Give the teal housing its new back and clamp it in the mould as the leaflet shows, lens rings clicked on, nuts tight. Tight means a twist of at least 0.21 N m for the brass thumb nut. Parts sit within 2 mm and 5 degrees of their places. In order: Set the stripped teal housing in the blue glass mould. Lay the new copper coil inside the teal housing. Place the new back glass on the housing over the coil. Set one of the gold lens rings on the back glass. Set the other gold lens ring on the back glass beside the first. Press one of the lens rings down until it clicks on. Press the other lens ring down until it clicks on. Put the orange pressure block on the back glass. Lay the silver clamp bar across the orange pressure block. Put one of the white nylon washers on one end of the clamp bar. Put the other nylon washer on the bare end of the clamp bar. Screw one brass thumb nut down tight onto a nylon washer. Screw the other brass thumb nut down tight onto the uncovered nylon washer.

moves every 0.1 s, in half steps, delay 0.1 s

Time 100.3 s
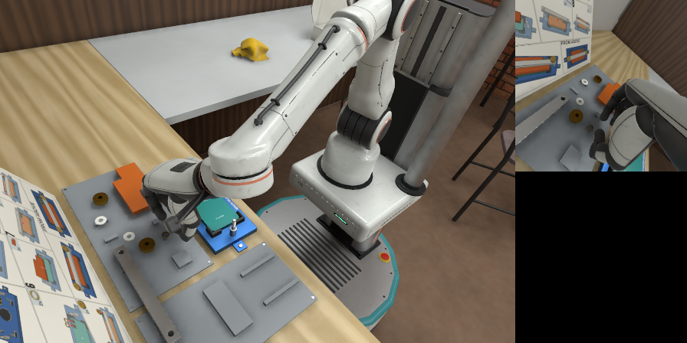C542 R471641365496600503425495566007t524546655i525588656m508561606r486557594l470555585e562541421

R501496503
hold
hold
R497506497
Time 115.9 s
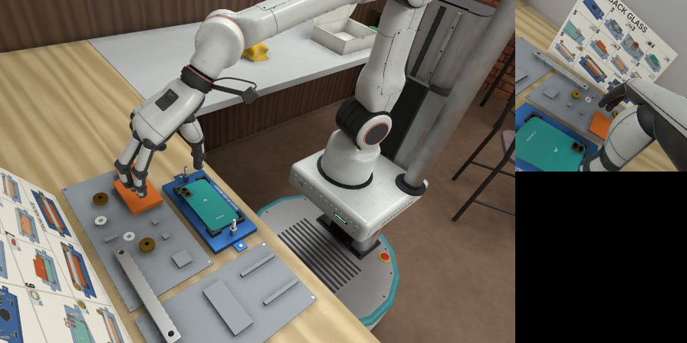C542 R467626387500600500422500437113t522499677i534632678m509635678r486557593l469555585e582533449

R480498507t500512500i500489500m500488500
R480500507t500513500i500489500m500488500
R481500505t500511500i500489500m500488500
R481498505t500510500i500488500m500488500
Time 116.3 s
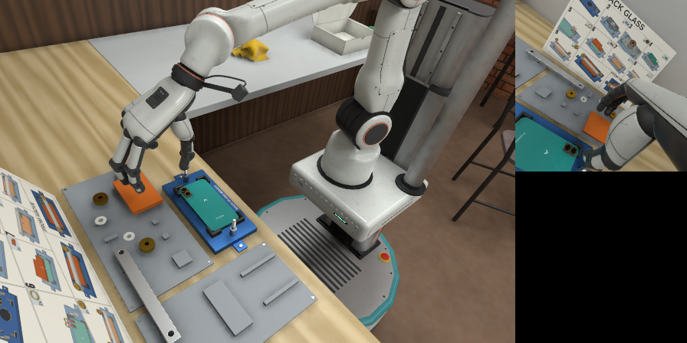C542 R463626388500600500422500437083t522514677i534618678m509619678r486557593l469555585e578533447

R480500507t500510500i500490500m500488500
R482500508t500509500i500495500m500495500
R483500506t500502500i500497500m500496500
R483502506499500502500t500502500
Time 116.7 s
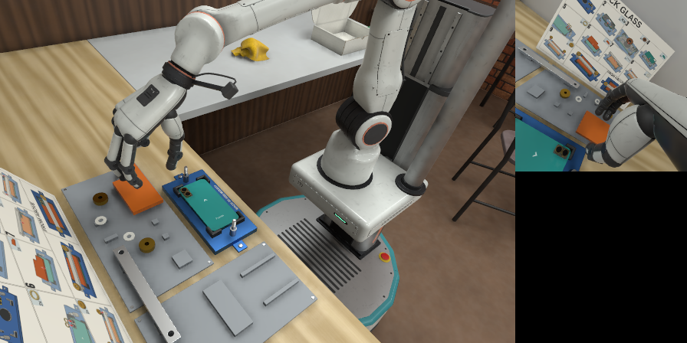C542 R458626389500600500422500437060t521526677i534607678m509607678r486557593l469555585e575534446

R481504505t500502499i500497499m500497499
R483504506t499500500i500499500m500499500
R483506506t500501500i500501500
R485508505i500501500
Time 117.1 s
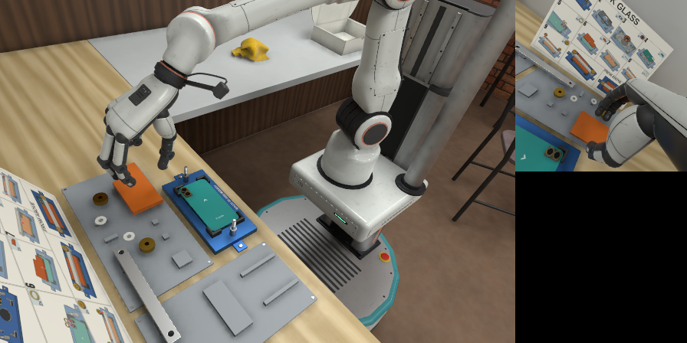C542 R454627390500600499422500437057t521526676i534605678m509605678r486557593l469555585e572534446

R485510505
R485512505
R485512505
R487512506
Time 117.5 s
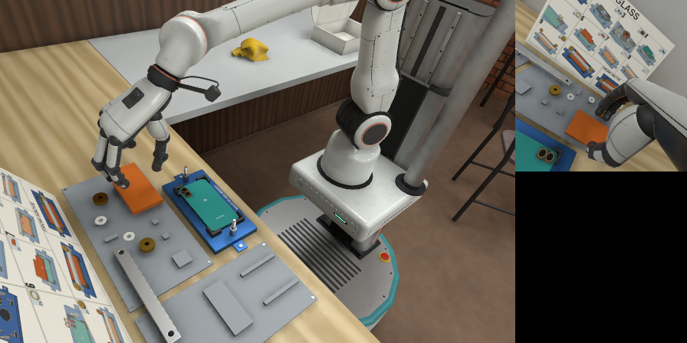C542 R451629391500600499422500437057t521527676i534605678m509605678r486557593l469555585e568535445

R488514504499502502500
R488514504
R490514505
R492508503
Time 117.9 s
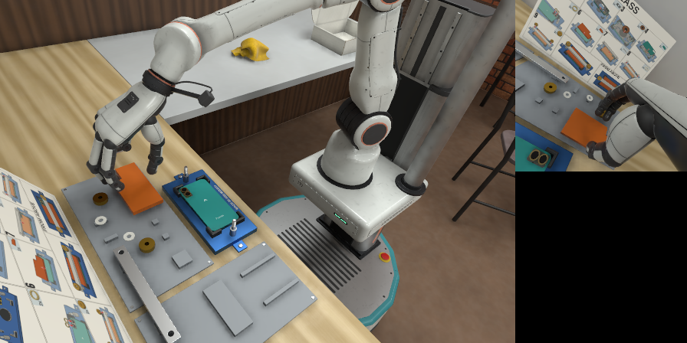C542 R448633392499600499422499438057t521527676i534605678m509605678r486557593l469555585e565536444

R497502501
hold
hold
R502506501
R504514501
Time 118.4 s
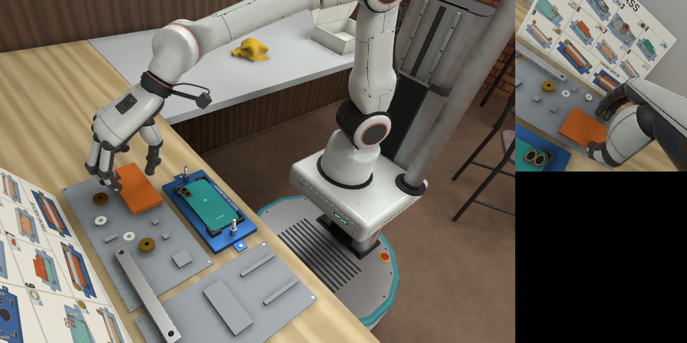C542 R446634392499600499422499438057t521527676i534605678m509605678r486557593l469555585e564536444

R504518501
R502518501
R500514500
R500508500
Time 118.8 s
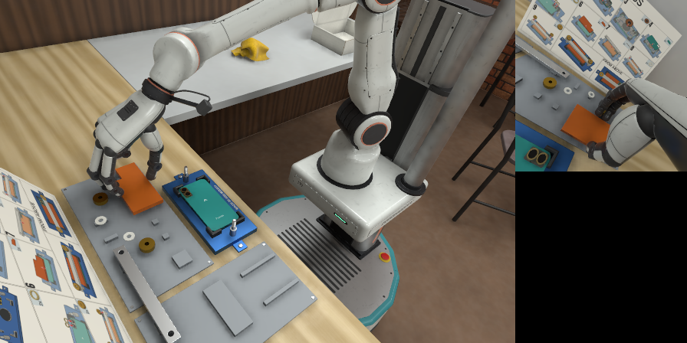C542 R447638392499600499422499438057t521527676i534605678m509605678r486557593l469555585e563536444

hold
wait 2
Rt500505500i500496500m500495500
hold
Ri500496500m500495500
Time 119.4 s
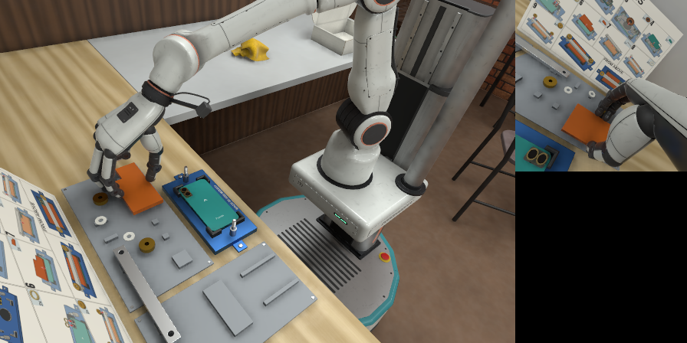C542 R446639392499600499422499438053t521529676i534603678m509604678r486557593l469555585e562537443

Rt500504500i500496500m500499499
Rt500499500i500501500
Rt501510498i500497499m500493498r500500498l501500498
Rt502521495i499491498m500488497r500500496l501501496
Rt502530492i499487497m500484495r500500496
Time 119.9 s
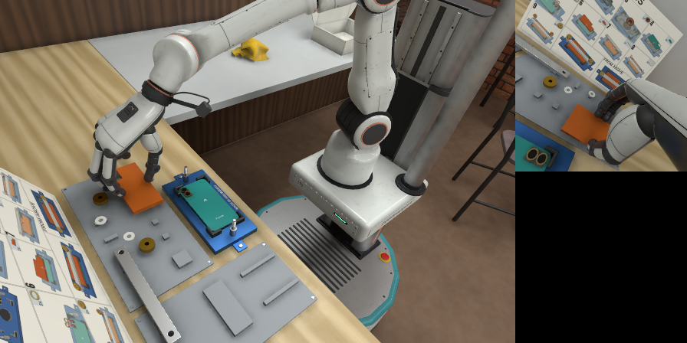C542 R446639392499600499422499438047t522532676i533600677m509602678r486557593l470555584e562537443

Rr500500496l501501496
Rt503529492r500500496l501501496
Rt504528493r500501496
Rt504526494i498490498m499485496r500501496l500501497
